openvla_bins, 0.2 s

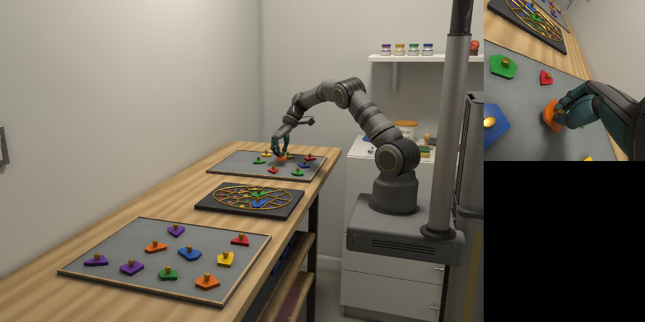R 149 -29 1726, 2 96 28, -88 15 -46, 5, tips 13 29 104, 20 46 106, 6 47 106. Base. Camera 512, -2 -96 -28

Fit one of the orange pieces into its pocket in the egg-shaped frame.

115 127 101 131 132 126 0 128 128 128 128 128 128 128 128 128 128 128 128
